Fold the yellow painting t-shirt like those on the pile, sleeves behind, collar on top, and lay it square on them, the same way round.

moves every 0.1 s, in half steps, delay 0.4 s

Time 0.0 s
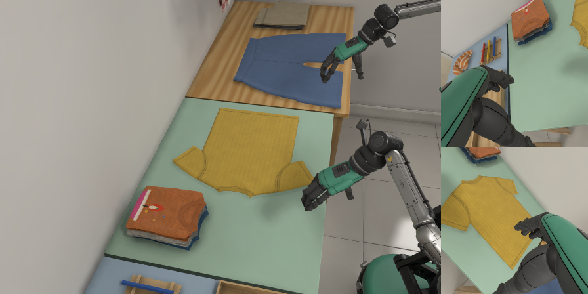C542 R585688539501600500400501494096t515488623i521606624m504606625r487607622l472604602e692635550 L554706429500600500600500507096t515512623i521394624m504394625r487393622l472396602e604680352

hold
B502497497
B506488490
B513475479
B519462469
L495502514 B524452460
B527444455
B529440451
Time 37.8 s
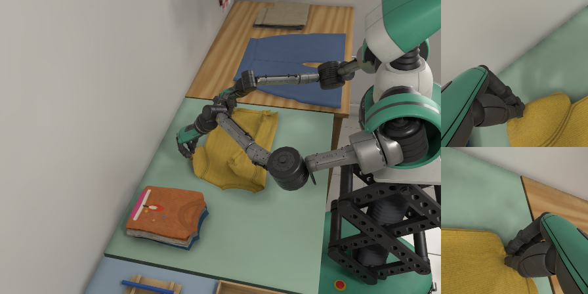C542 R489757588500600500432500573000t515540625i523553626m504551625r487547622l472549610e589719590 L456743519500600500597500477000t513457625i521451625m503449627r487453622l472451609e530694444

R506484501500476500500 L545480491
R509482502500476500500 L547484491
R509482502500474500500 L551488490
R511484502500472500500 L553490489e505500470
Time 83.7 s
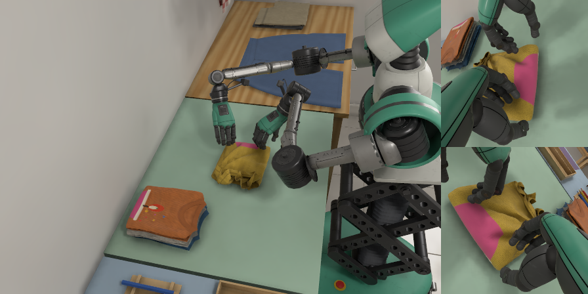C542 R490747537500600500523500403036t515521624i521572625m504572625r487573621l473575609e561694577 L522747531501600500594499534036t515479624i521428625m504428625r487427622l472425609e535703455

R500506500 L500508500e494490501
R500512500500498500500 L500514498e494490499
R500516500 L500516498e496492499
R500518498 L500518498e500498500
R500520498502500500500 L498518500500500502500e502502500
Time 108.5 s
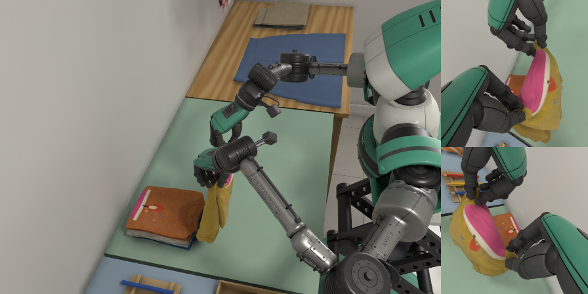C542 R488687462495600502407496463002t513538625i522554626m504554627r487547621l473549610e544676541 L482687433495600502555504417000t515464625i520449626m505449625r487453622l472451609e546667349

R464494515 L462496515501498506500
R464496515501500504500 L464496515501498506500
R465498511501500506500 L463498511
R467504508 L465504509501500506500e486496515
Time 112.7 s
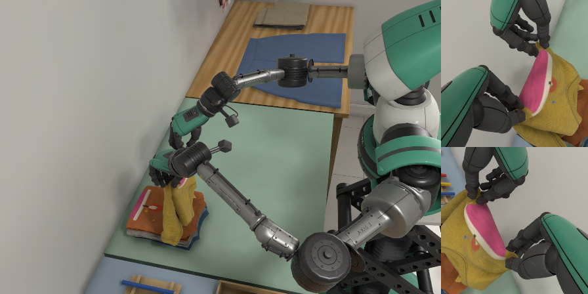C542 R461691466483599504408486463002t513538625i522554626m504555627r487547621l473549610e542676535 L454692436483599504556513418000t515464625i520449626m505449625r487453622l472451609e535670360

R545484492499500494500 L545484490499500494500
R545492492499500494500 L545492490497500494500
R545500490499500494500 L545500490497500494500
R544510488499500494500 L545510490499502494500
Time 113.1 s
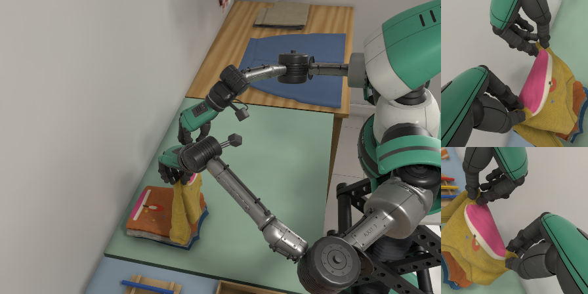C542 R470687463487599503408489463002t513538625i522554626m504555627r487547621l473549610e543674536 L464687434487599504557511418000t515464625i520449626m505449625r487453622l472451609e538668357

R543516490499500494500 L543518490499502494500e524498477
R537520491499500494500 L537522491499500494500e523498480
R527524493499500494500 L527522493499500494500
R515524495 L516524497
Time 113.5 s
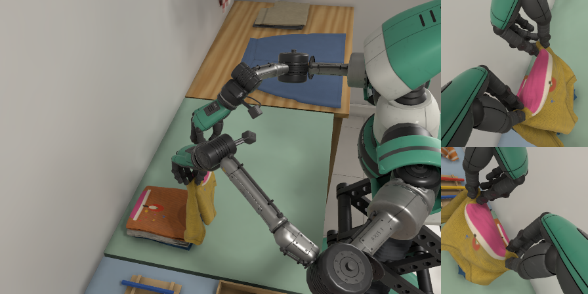C542 R478687462490599502407491463002t513538625i522554626m504555627r487547621l473549610e543675538 L472687432490599502557508418000t515464625i520449626m505449625r487453622l472451609e542668352

R506526499499500496500e503506507 L506524499499500496500
R500526500 L500526502
R498526500 L500526500500500498500
R500526502500500498500 L500526500
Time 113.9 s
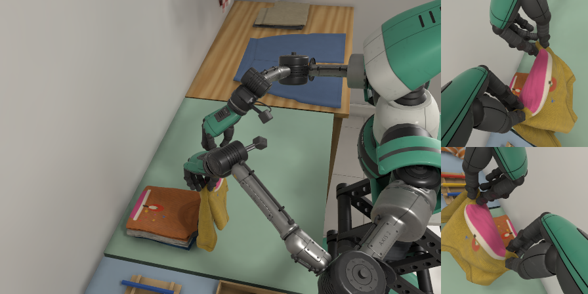C542 R485692460493600501407494463002t513538625i522554626m504555627r487547621l473549610e544679539 L478692431493600502557505418000t515464625i520449626m505449625r487453622l472451609e546668349

R500524502 L498524500
R498520500 L498522500
R498518500 L498518500
R498512500 L500510500
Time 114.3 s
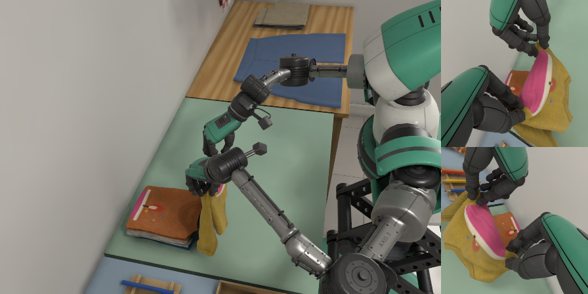C542 R484697460495600501407496463002t513538625i522554626m504555627r487547621l473549610e545680540 L478697431495600502557504418000t515464625i520449626m505449625r487453622l472451609e546670349

hold
hold
hold
hold
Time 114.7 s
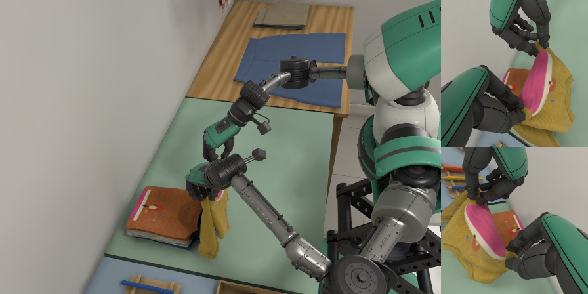C542 R484701460495600501407496463002t513538625i522554626m504555627r487547621l473549610e545682541 L477701431495600502557504418000t515464625i520449626m505449625r487453622l472451609e547671349

hold
R502498500
hold
hold
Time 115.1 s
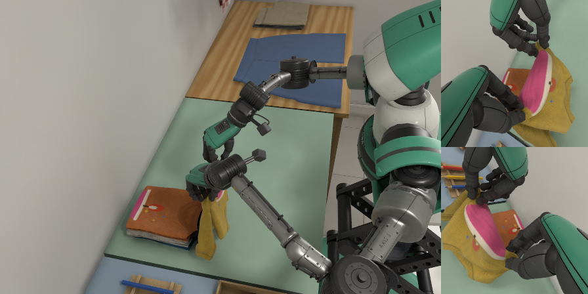C542 R484701460495600501407496463002t513538625i522554626m504555627r487547621l473549610e545682541 L477701431495600502557504418000t515464625i520449626m505449625r487453622l472451609e547671349

R500498502
hold
R500498500
hold
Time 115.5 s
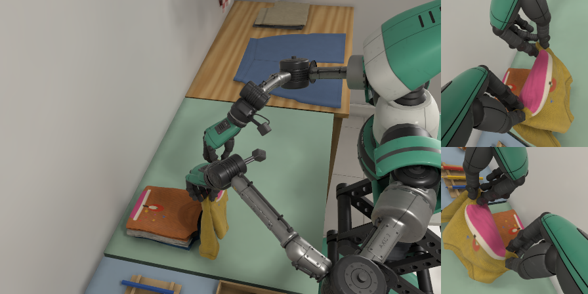C542 R484701460495600501407496463002t513538625i522554626m504555627r487547621l473549610e545682541 L477701431495600502557504418000t515464625i520449626m505449625r487453622l472451609e547671349

hold
hold
hold
hold
hold
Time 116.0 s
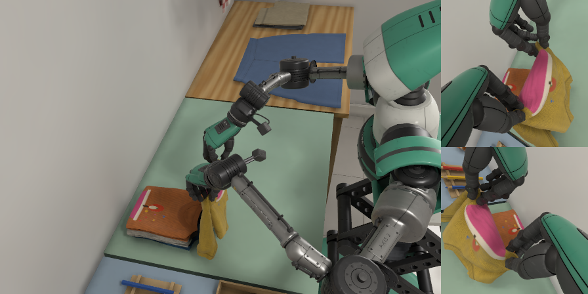C542 R484701460495600501407496463002t513538625i522554626m504555627r487547621l473549610e545682541 L477701431495600502557504418000t515464625i520449626m505449625r487453622l472451609e547671349

hold
hold
hold
hold
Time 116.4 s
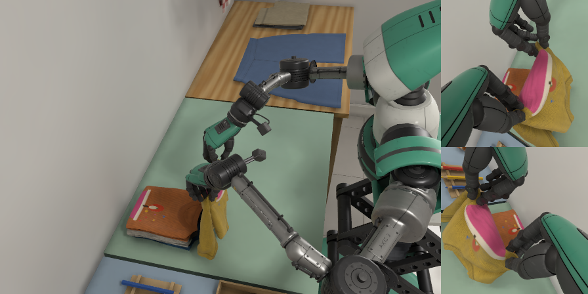C542 R484701460495600501407496463002t513538625i522554626m504555627r487547621l473549610e545682541 L477701431495600502557504418000t515464625i520449626m505449625r487453622l472451609e547671349

hold
R507496513 L508496511500500498500
R513492526500498500500 L515494524
R519490537 L521490537
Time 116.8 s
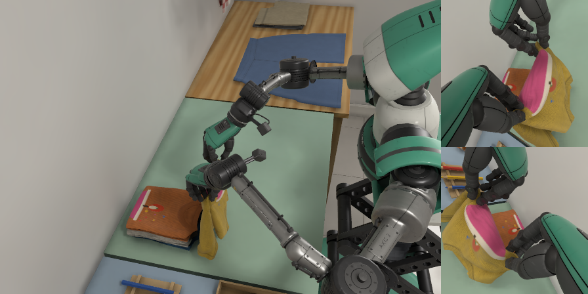C542 R484701460495600501407496463002t513538625i522554626m504555627r487547621l473549610e545682541 L477701431495600502557504418000t515464625i520449626m505449625r487453622l472451609e547671349

R520490543 L522490543498498500500
R521490549502498500500 L523490549
R522490555 L524490552500498500500
R522490561500498500500 L526490560e474490525
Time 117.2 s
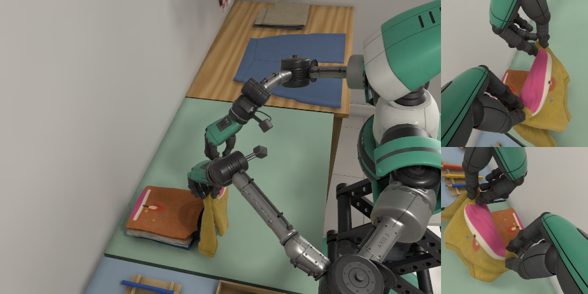C542 R486700464495600501407496462002t513538625i522554626m504555627r487547621l473549610e547683545 L479700435496600501557504418000t515464625i520449626m505449625r487453622l472451609e545671350

R521490567500498498500 L527488566500498500500
R520490574500496500500 L524490573500496500500
R519492580 L523492577500496500500
R514492587500496500500 L520494586500496502500
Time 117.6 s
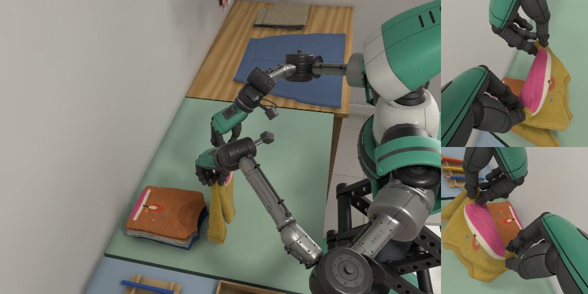C542 R491698477495600501408495461002t513538625i522554626m504555627r487547621l473549610e552684554 L485698447496600501558503419000t515464625i520449626m505449625r487453622l472451609e540670354

R512494595502496500500 L518494594
R507496602502496500500e564492559 L512496599502496502500e453490578
R501496606500496502500 L507494602503496504500e457486583
R493494603500496502500 L501496602501496504500e461488587
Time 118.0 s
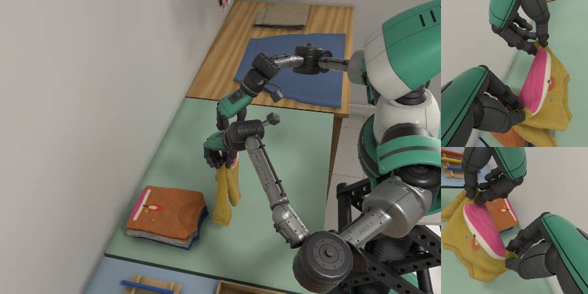C542 R494696491494600501409495459002t513538625i522554626m504555627r487547621l473549610e561684565 L488696461495600501560503420000t515464625i520449626m505449625r487453622l472451609e532669364

R487496596503496504500 L496496596501496504500e468492589
R479498585503496504500 L487498584503496504500e478492577
R469498575501496504500 L477500571503496506500
R454500568501496504500 L459502565503496506500
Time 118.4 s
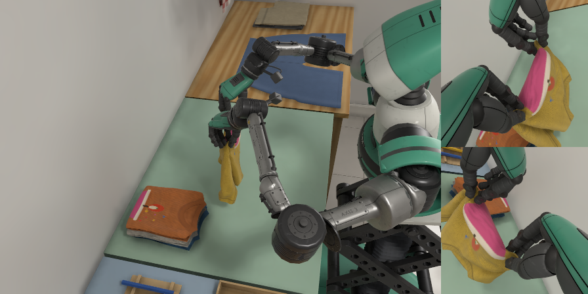C542 R494695512493600501410494456002t513538625i522554626m504555627r487547621l473549610e574683576 L490696482494600501562505422000t515464625i520449626m505449625r487453622l472451609e523667380

R437502567503496506500 L443502564503496507500
R422504561503496507500 L428504562503496507500
R415504557503496507500 L421504555501494508500
R415504546503496507500 L419504544504496509500
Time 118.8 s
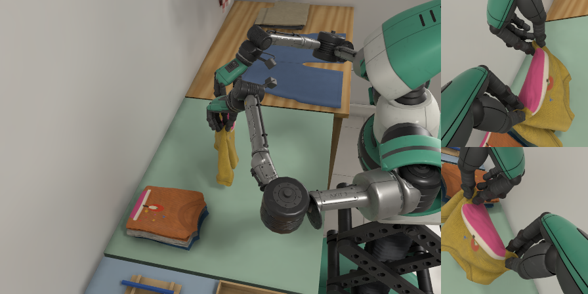C542 R488695528491600502412493454002t513538625i522554626m504555627r487547621l473549610e579682579 L485696497491600502564507424000t515464625i520449626m505449625r487453622l472451609e520665396

R419502535504498509500 L421504533504496509500
R425506524504498509500 L425508522504496509500e504500544
R430510517504498509500 L432512517504498509500
R437516514503498507500 L437518514502498510500
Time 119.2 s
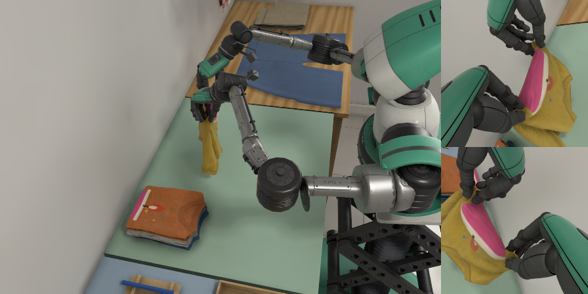C542 R472696539486599503414490451002t513538625i522554626m504555627r487547621l473549610e572682574 L470696509487599503566511426000t515464625i520449626m505449625r487453622l472451609e519666410

R443520511501500508500 L443522511502498510500
R449522510501500508500 L449522510501498508500
R455522508503500507500 L452522507503500507500
R461516507503500507500 L461518507503500506500
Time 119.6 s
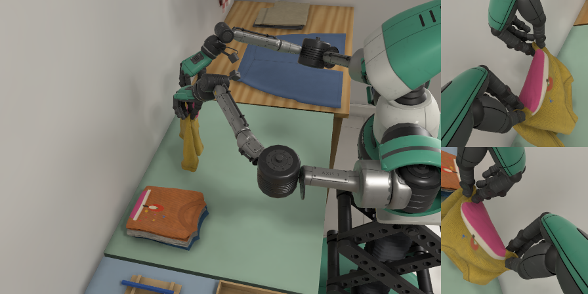C542 R457698544481598505415486449002t513538625i522554626m504555627r487547621l473549610e563682568 L456699513481598504567516427000t515464625i520449626m505449626r487453622l472451609e520667419

R469516506 L469518506503500506500
R484516503 L484518503
R498520500 L498522500
R508526499500500500500 L506524499500498498500
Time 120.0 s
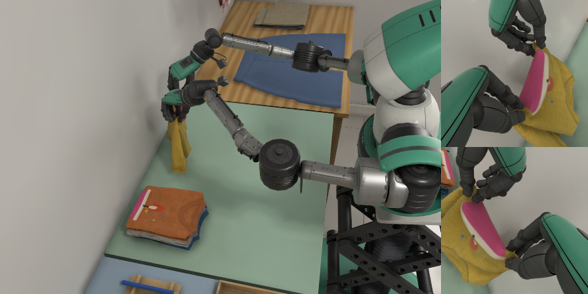C542 R447703546477597506416483449002t513538625i522554626m504555627r487547621l473549610e558682562 L446703515477597505566520428000t515464625i520449626m505449626r487453622l472451609e522669426

R510530498 L509528496
R514532497500500498500 L513530495497500496500
R517530495499500496500e513510514 L517530495
R523526494499500494500 L524526496499500496500
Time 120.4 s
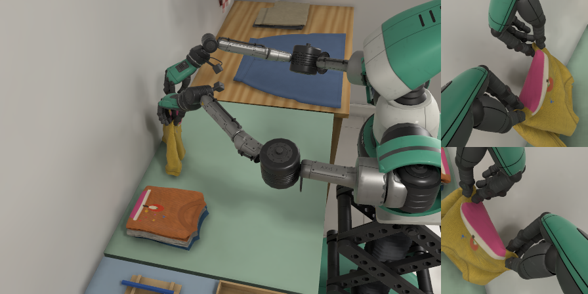C542 R446708546476597506416482449002t513538625i522554626m504555627r487547621l473549610e557684561 L445708516477597506567520429000t515464625i520449626m505449626r487453622l472451609e522671428

R525518493499500494500 L527522493499500494500e494504479
R520510496 L519510494
hold
L502500500
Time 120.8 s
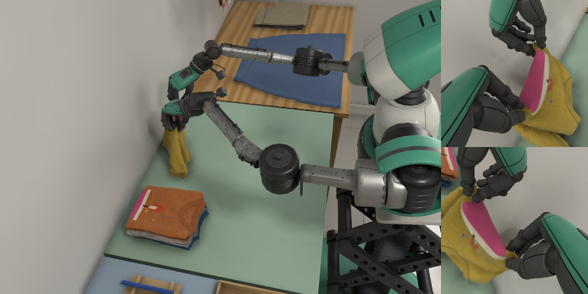C542 R450714546479598506416485449002t513538625i522554626m504555627r487547621l473549610e560686563 L449715515479598505567518428000t515464625i520449626m505449626r487453622l472451609e521674425

hold
hold
hold
hold
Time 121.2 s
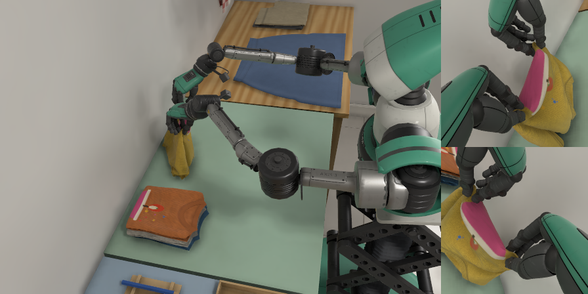C542 R452715545480598505415485449002t513538625i522554626m504555627r487547621l473549610e562687564 L450715514480598504567517428000t515464625i520449626m505449626r487453622l472451609e521674423

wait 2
R521506494498498498500 L519504494500500498500
R541514488497498496500 L541510488499500496500
R557518487497500494500 L556516483499500494500
R559516487497500493500 L560516485499500494500
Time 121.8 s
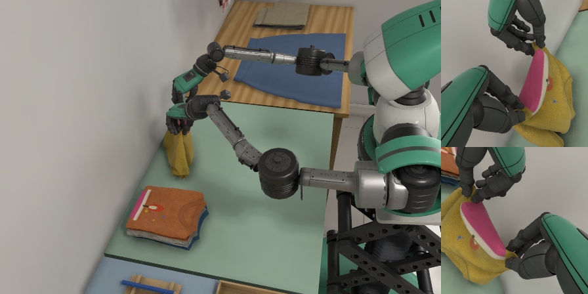C542 R451715545480598505415485449002t513538625i522554626m504555627r487547621l473549610e562687564 L450716514480598504567517428000t515464625i520449626m505449626r487453622l472451609e521674423

R561518487499500492500 L558518485499500494500
R559522487499500492500 L558522485499500494500
R557526487499500494500 L558526485499500492500e498506468
R557528487497500494500 L558528485499500492500
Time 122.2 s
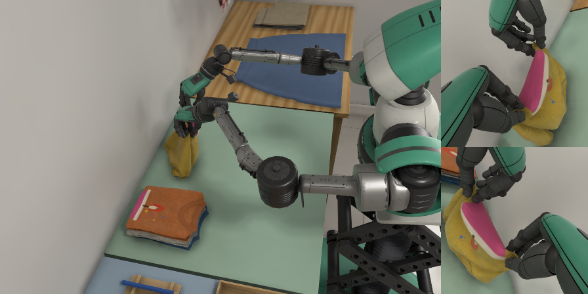C542 R461718543483598503415487449002t513538625i522554626m504555627r487547621l473549610e569690570 L460718512483599504568514428000t515464625i520449626m505449626r487453622l472451609e520676415

R558530485497500494500 L558528485499500492500
R559530487499500492500 L558532485499500492500
R559532487499500492500e541494521 L558532485497500494500
R557534487499500492500 L558532485497500494500
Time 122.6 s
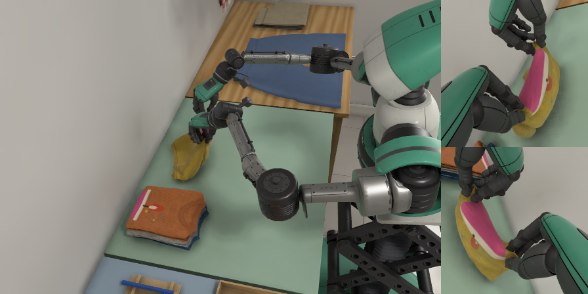C542 R474724540488599502415490449002t513538625i522554626m504555627r487547621l473549610e578692575 L473724509488599503569511428000t515464625i520449626m505449626r487453622l472451609e519678408

R557534487499500494500 L556532485499500494500
R556536485499498492500 L555536488499500492500
R553536488 L553536488499500492500e504512487
R551536488497500494500 L551536488497502494500
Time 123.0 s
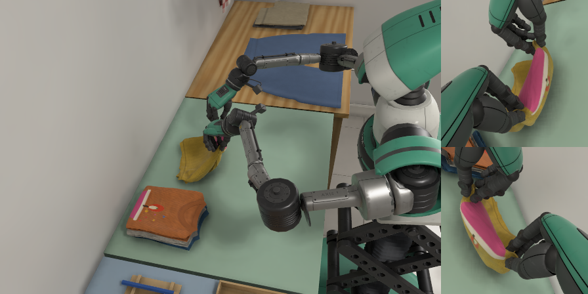C542 R485730537491600502414493449002t513538625i522554626m504555627r487547621l473549610e587692579 L484730506491600502569507428000t515464625i520449626m505449626r487453622l472451609e520681404

R549534489499500494500 L549534489499502494500
R549532489499500494500 L548534487499500494500
R545532490499500496500 L544530488
R545530490499500496500 L545530490499500496500
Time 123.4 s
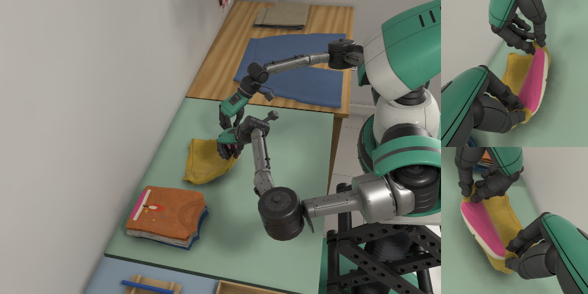C542 R497738534496600500414496449002t513538625i522554626m504555627r487547621l473549610e595691582 L496738504496600501569503427000t515464625i520449626m505449625r487453622l472451609e521684400

R541528490 L543526490
R539526491500500498500 L541526490
R535524491 L535524491
R533522492500500498500 L533522492498500498500e504508497
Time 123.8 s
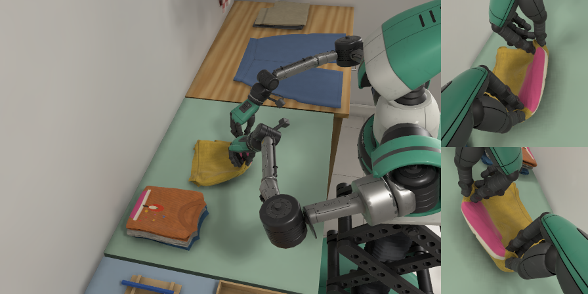C542 R505744532498600500414499449002t513538625i522554626m504555627r487547621l473549610e601690584 L504744502499600501569502428000t515464625i520449626m505449625r487453622l472451609e522688398

R529520493 L529518493e502504498
R527518493 L527516493
R524514496 L521516494
R520512496 L518512497
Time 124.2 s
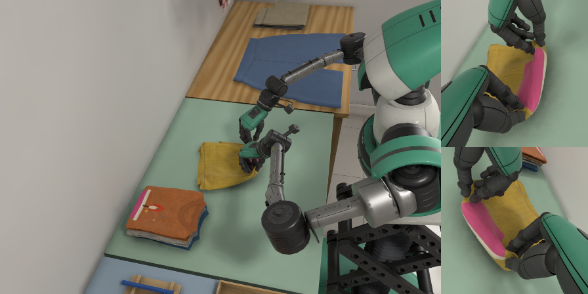C542 R513749531499600500414499449002t513538625i522554626m504554627r487547621l473549610e605688585 L511749500500600500569501428000t515464625i520449626m505449625r487453622l472451609e523692397

L512508498
R504502499500500498500
hold
hold
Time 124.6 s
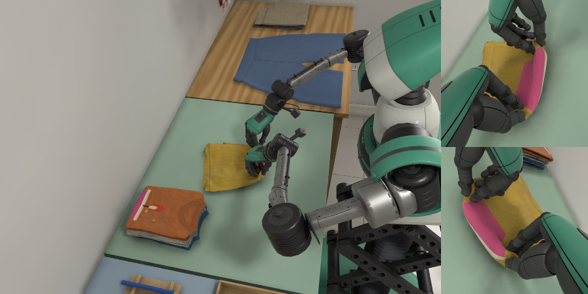C542 R517752530499600500414499449002t513538625i522554626m504554627r487547621l473549610e608686586 L516752499500600500569500428000t515464625i520449626m505449625r487453622l472451609e524693396

hold
R504504501t505530487i498483493m501490495r500502501l499502500 L504500497502500500500t503470486i500515493m500506496r500498500l500498500
R506506501t503513494i499496497m500501497r499511501l498509501 L507504495t502487494i501500500m499495499r500493500l498491501
R509508502t502492498i500511499m500510499r499520501l498522501 L509506492t500508499i502488501m499483501r500483500l499480501
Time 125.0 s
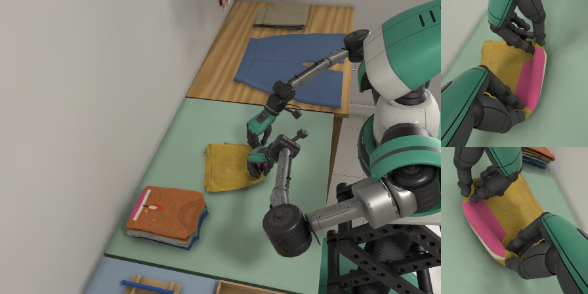C542 R518752529500600500414500449002t513538625i522554626m504554627r487547621l473549610e608686586 L517753499500600500569500428000t515464625i520449626m505449625r487453622l472451609e524693396

R511506502t502484499i500516499m500513499r500521500l500521500 L509504492t500516500i501486499m500487500r500482500l500479500
R511504502t502482500i500516499m500514499r501513499l501514499 L509502492t499519501i501482498m500486500r501488500l502487499
R509502502t500489501i500509500r501506499l502506499 L509502494t500510500i500488499r500491500l502493499
R509502504t500497500i500502500m500504500l501503499 L509502494t500503500i500494500m500496500r500494500
R509502504t500501500 L509500492t500499500i500499500m500499500
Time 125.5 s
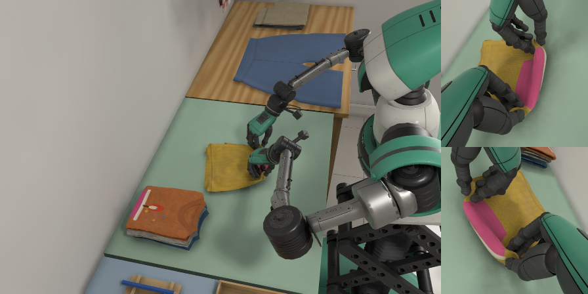C542 R519754530500600500414500449017t515531624i521564626m504563626r487566622l471568611e609686586 L518753497500600501569500428016t515469624i521439626m504436626r487438622l471433610e525694395

R511500504 L509500492t500499500
R511498504 L509500492i500501500
R511500506 L511500492
R511500504 L508500490
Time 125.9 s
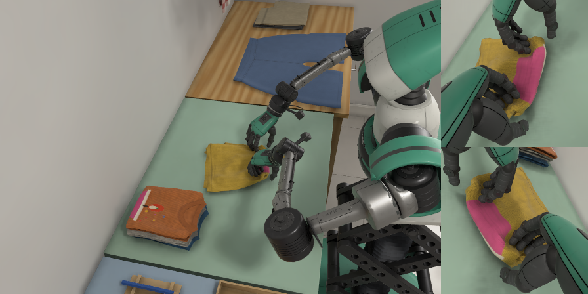C542 R521754531500600500414500449036t515521624i521572625m504572625r488571621l472574609e611684586 L520754496500600501569500428035t515479624i521428625m504429625r487429622l473426609e525695394

R511500504 L508500490
R511498506 L508498490
R512500508 L511498492
R511498506 L509498492
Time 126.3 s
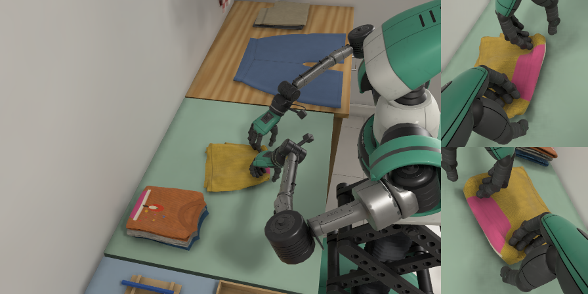C542 R523754532500600500414500449035t515522624i521572625m504572625r488571621l472574609e613682587 L522754495500600501569500428034t515478624i521429625m504428625r487428622l473426609e525695392

R511490506 L508490490
R509478504i499499500 L508478488e496484491
R509468506500500502500 L506466487
R508460509 L503462485
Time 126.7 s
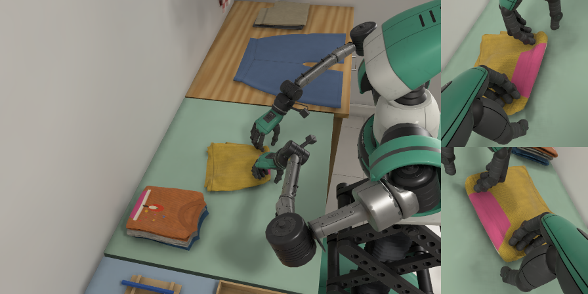C542 R525754533500600500414500449035t515522624i521572625m504572625r488572621l472574609e614680587 L523754493500600501569500428034t515478624i521429625m504428625r487428622l473426609e526695391

R505454513 L496456480
R499450518i501500500 L489452476
R492446524500502500500 L478448470
R485444529500504500500 L469446465
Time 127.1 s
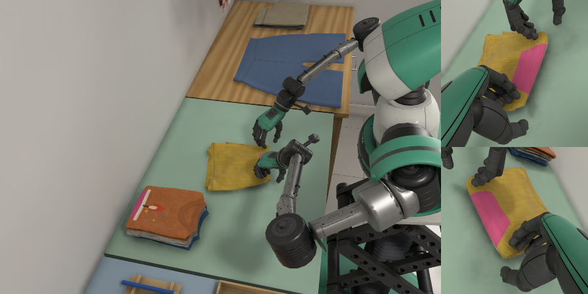C542 R528749534499600500414499449034t515522624i520571625m504572625r488572621l472574609e617674588 L525748490500600501569501428034t515478624i521429625m504428625r487428622l473426609e525692388

R476444533500504498500 L461446465
R472448534500504498500 L457450463e506460458
R467458531500504500500 L453458464
R463466529 L449466465
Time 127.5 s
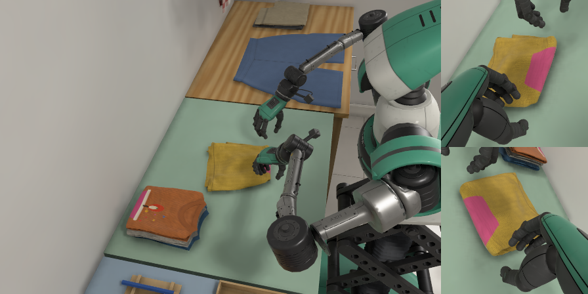C542 R527739538499600500414499450034t515522624i521571625m504572625r488572621l472574609e620669588 L522739485500600501569501428034t515478624i521429625m504428625r487428622l473426609e526686381

R456470527500504500500 L445470469
R452472527 L444474472
R450478526 L445478476
R449482524502502500500 L443482476
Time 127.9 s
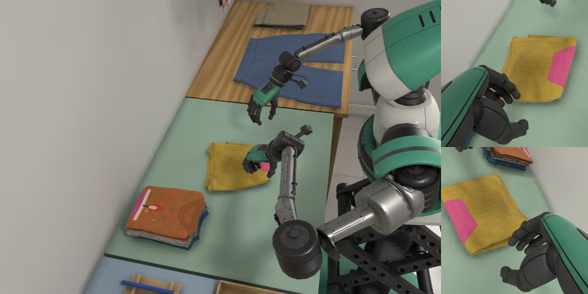C542 R520729545500600500412500452034t515522624i521571625m504572625r488572621l472574609e618670588 L512729477500600501569501428034t515478624i521429625m504428625r487428622l473426609e528680373

R453488519 L447486479
R456490516 L452490483
R462494515500502500500e466516494 L461494487
R470496512 L468498492
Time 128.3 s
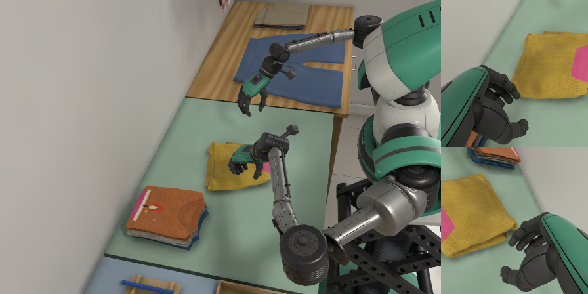C542 R511725550500600499412500453034t515522624i521571625m504572625r488572621l472574609e610678588 L502725472500600501569500428034t515478624i521429625m504428625r487428622l473426609e529677369

R483498507 L483498495
R494500501
hold
hold
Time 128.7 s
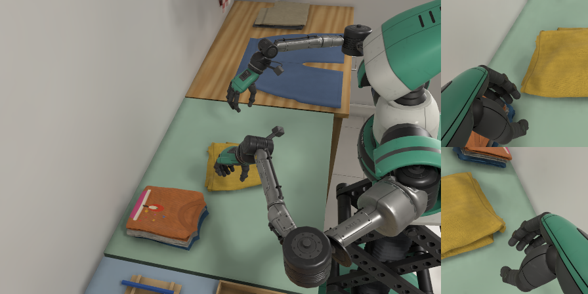C542 R503723553501600500411500455034t515522624i521571625m504572625r488572621l472574609e603682586 L493723469500600501569500428034t515478624i521429625m504428625r487428622l473426609e530676368

L500500500
hold
hold
L500502500
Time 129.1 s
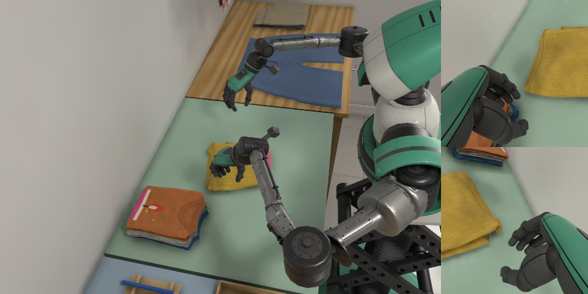C542 R501723554500600500411500455034t515522624i521571625m504572625r488572621l472574609e602682586 L491723469500600501569501428034t515478624i521429625m504428625r487428622l473426609e530676368

hold
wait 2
R493500495500496502500 L495500507500504500500
R484500489500492502500 L492502512498510500500
R476502482500486500500 L487504519500514500500
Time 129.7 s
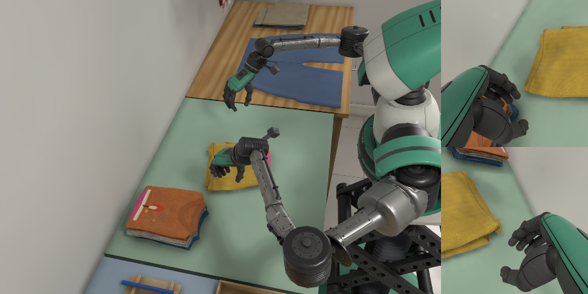C542 R501723554500600500411500455034t515522624i521571625m504572625r488572621l472574609e602682586 L491723469500600501569500428034t515478624i521429625m504428625r487428622l473426609e530676368

R472504479500484500500 L484506521500516500500
R467508476500480500500 L482510526500518500500e488498523
R465510474500478500500 L483512528500520500500
R462514472500476500500 L481516530500524502500
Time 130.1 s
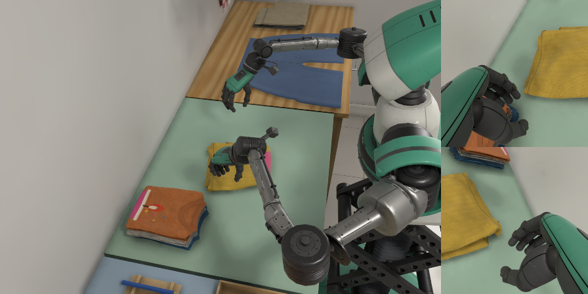C542 R498723551500600500414500449034t515522624i521571625m504572625r488572621l472574609e599684585 L489724471500600500564500423034t515478624i521429625m504428625r487428622l473426609e529677370

R460518473502474500500 L479520530500524502500
R458522473500474500500 L479524530500526500500
R461524475500472502500 L479526530500526500500
R463528476500472502500 L479530528500526500500
